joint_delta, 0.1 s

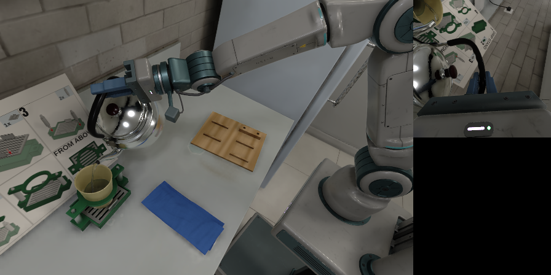R joints -20 26 14 100 135 24 -87, 624 431 326, 59 76 -27, -22 47 85, 14. Torso joints 588. Camera 228 601 646, 37 -58 -73, -73 -67 16

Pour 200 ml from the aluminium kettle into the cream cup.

R498496499501499496496486
